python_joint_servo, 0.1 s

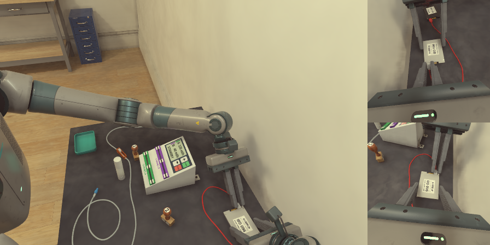R joints 41 48 -32 85 -82 82 -64, 637 -296 18, 8 70 -71, 99 -12 0, 69. L joints 62 -2 -58 63 -105 73 -44, 667 -217 19, -6 -62 -78, -100 10 0, 13. Torso joints 646. Base. Camera 304 -548 708, 36 70 -62, 89 -46 0
right.servo_j([0.712, 0.841, -0.565, 1.487, -1.438, 1.437, -1.124])
right.gripper.move(0.069)
left.servo_j([1.077, -0.041, -1.018, 1.096, -1.829, 1.279, -0.774])
left.gripper.move(0.013)
torso.move(0.646)
base.move(0.000, 0.000, 0.000)

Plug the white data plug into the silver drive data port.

right.servo_j([0.712, 0.831, -0.566, 1.483, -1.431, 1.437, -1.133])
right.gripper.move(0.059)
left.servo_j([1.068, -0.029, -1.011, 1.112, -1.819, 1.273, -0.781])
left.gripper.move(0.000)
